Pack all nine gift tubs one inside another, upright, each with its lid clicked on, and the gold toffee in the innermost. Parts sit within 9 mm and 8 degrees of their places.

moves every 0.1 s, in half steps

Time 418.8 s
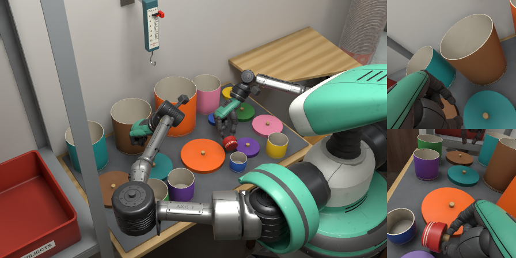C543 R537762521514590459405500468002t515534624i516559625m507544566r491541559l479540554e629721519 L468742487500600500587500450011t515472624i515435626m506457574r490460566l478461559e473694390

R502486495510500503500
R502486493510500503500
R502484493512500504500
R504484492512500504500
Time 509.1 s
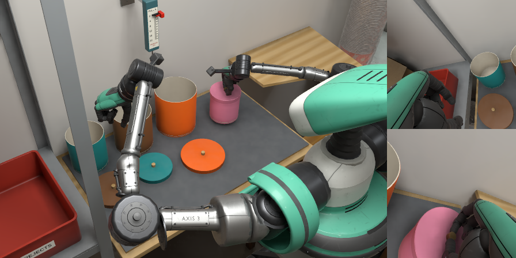C543 R536743561498600506483494598003t518534606i518558608m507545563r490542556l478542551e627701525 L454690457500600500594500465012t515472624i515435626m507456575r490460566l478461559e476678370

R488500430
R486500435
R486498450
R492498465
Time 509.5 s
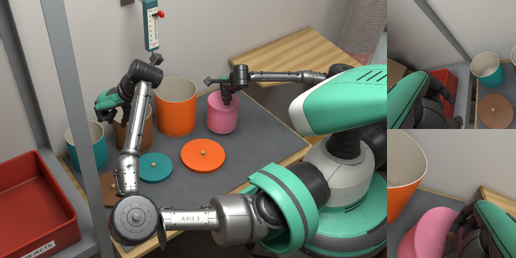C543 R534744548499600506483494598003t518534606i518558608m507545563r490542556l478542551e625702525 L454690456500600500594500465012t515472624i515435626m507456575r490460566l478461559e476678370

R497498480
hold
hold
hold
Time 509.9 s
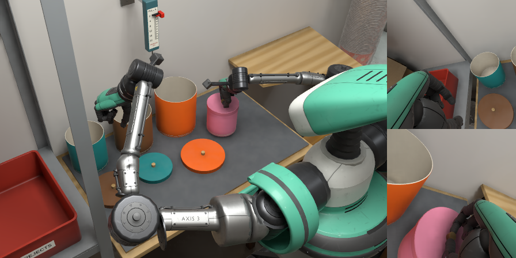C543 R533744545499600505483495598003t518534606i518558608m507545563r490542556l478542551e624703524 L454690457500600500594500465012t515472624i515435626m507456575r490460566l478461559e476678370

hold
hold
hold
R500506500
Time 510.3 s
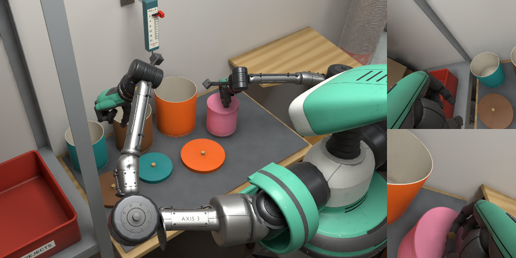C543 R533744545499600505483495598003t518534606i518558608m507545563r490542556l478542551e624703524 L454690457500600500594500465012t515472624i515435626m507456575r490460566l478461559e476678370

R500512500
R499516498
R499512498t501508496i502492496r500501499
Rt500503499i500497499r500501500
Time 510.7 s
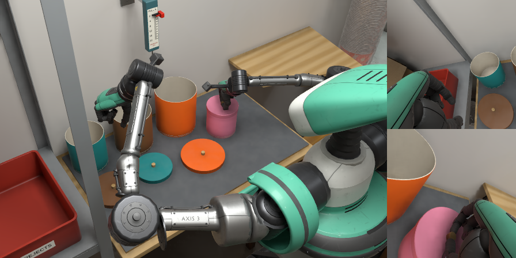C543 R533746545499600505483495598003t518534606i519558608m507545563r490542556l478542551e624704524 L454690457500600500594500465012t515472624i515435626m507456575r490460566l478461559e476678370

R501504497t500499500i500501500r500499500
Rt500498500r500499500
Rt500497500i500502500
Rt500497501i499502500
Rt500494502i499507500m500499502r500500501l500499501
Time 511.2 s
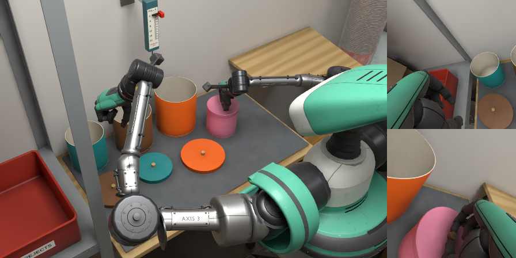C543 R533747545499600505483495598006t517531606i518560608m507545563r490542556l478542551e624704524 L454690457500600500594500465012t515472624i515435626m507456575r490460566l478461559e476678370

R500502500t500493502i499507500m500499505r500498503l500500503
Rt500493501m500498507r500499506l500499504
Rt500494500i500501499m500499507r500499504l501497504
Rm500500506r500500503l501498504
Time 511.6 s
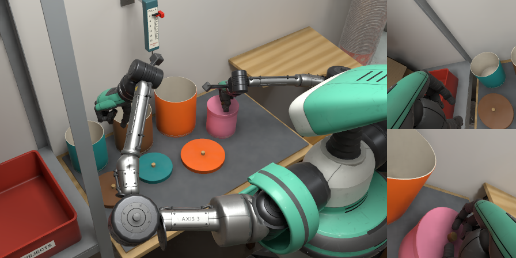C543 R533747545499600505483495598014t517526606i517567608m507543570r490540561l478540555e624704524 L454690456500600500594500465012t515472624i515435626m507456575r490460566l478461559e476678370

Ri500499500r500500502
Rm500500503r500500502l500500503
Rr500500502
Rt500499501r500500502
Rt500500501r500500502l501500501
Ri501498499 Lt500504501i500494501
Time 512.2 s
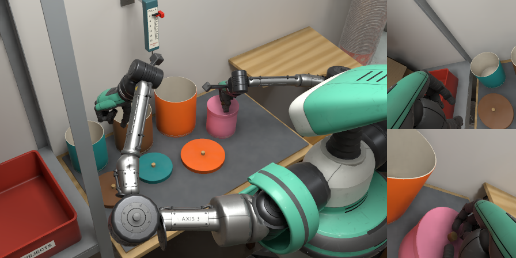C543 R533747545499600505483495598014t517525606i517566608m507543574r490540565l478539559e624704524 L454690456500600500594500465012t515472624i515435626m507456575r490460566l478461559e476678370

Rt500505499i501494497m500500498r500500499l501500498 Lt499516503i499483502
Rt501509498i502490496m500500497r500500497 Lt500526502i499471501
Rt501510497m500500497l501500497 Lt501534498i500472499
Rt501508497i501492497m500500497r500500497l501500497 Lt501526496i501480497
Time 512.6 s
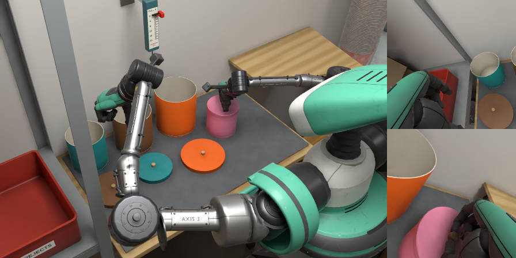C543 R533747545499600505483495598003t518533604i519559605m507543572r490540563l479539557e624704524 L454690456500600500594500465050t515497627i514407627m507456575r490460566l478461559e476678370

Rt500506498i501493498m500500497r500500497 Li501487496
Rt500506498i501492498m500500497l500500498
Rt501508498i502491497m500500497r500501497l500500498
R501498497t500506498i501491497m500500497l500500498 L503500501t500498501i500503501
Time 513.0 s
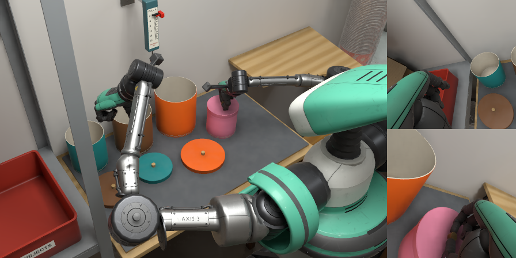C543 R533747545499600505483495598002t518534605i519559607m507543568r490540560l479539555e624704524 L454690456500600500594500465070t515512623i515398625m507456575r490460566l478461559e476678370

R501488497t500504499i501493498m500500497r500501497l500501498 L510498511t500492501i500508500
R502472499t500502499i500495499m500500497l500501498 L521498524500502500500t499500500i500499500
R505450509t500501498i501497498m500501498r500501498e504474505 L536508540500506500500t500502500i500492498
R516434520t500500498r500502499l500501499 L551520554500508500500
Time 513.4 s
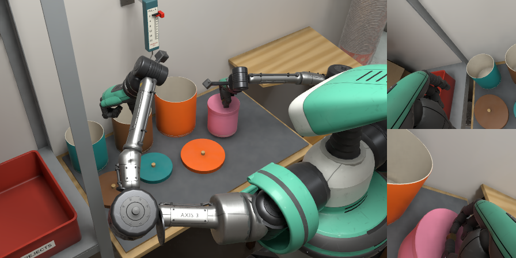C543 R534742546499600505483495598002t518533606i518558608m507543564r490541557l478540552e624702525 L458690461500600500593500464067t515510624i515398625m507456575r490460566l478461559e475677374

R537432538t499499499i500499498m500501501r500501501l500501501 L561532565500512500500e497490550
R554440557i500499499m500500503r500500503l500500502 L566536572501514502500
R565450568t500497501i499507501m500500504r500499504l501499503 L569540575501516502500t500501500
R565458570t500496501i499509502m500499506r500499505l500499504 L570542577501518502500
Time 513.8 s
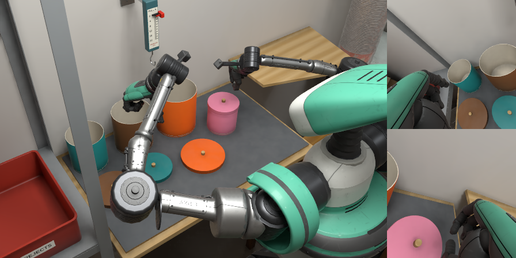C543 R543729556499600505483494598004t517532606i519558607m507544567r490542559l478540554e633696526 L471698476499600500589501455072t515512623i515394624m507456575r490460566l478461559e474676385

R565460570m499500506 L567542576502518499500
R565458570m499500506 L565542575502518499500e506504564
R565456570r500500502l500500502 L567542574503520501500e509502562
R566456568m500500502r500500502e543480495 L567540574503522501500e513502566
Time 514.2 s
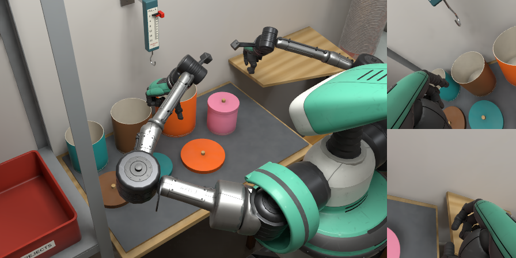C543 R557721571499600505483495598011t517529606i518566608m506544574r490541563l478540557e644693525 L485706492498600501582502443072t515512623i515394624m507456575r490460566l478461559e476677399

R563460565e537482496 L567542574503520501500e515510567
R555460559r500500502l501500501 L567540574503520501500e520508569
R541474545r500499501 L567544574503522501500
R530480532r500499501 L567540574503522501500
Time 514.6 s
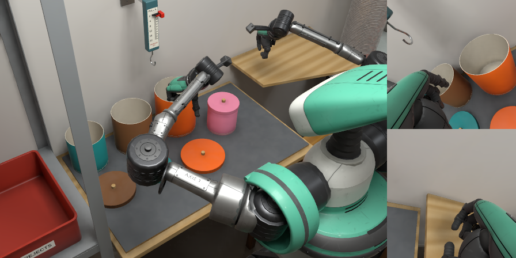C543 R569713583499600505483495598011t517529606i518566608m506543574r490541566l479540559e650690524 L499715508498600502573503431072t515512623i515394624m507456575r490460566l478461559e480679413

R514490516l500499501 L567542574503520501500
L567542574503520501500
L565542575503518501500e540514564
L565542575503518501500e547510566
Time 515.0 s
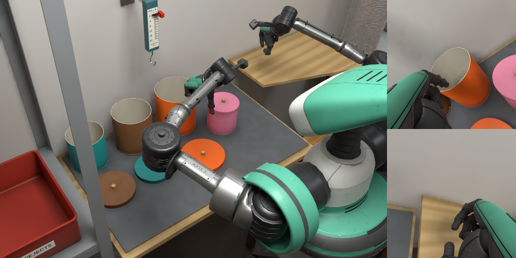C543 R570712585499600505483494598011t517529606i518566608m506543574r490540566l479539560e650690524 L513724523497600502562504422072t515512623i515394624m507456575r490460566l478461559e487682428

R502500499 L565542575503516501500
L564544573502516499500
L560546568502512499500
L550548559504510501500t500497501i500508502
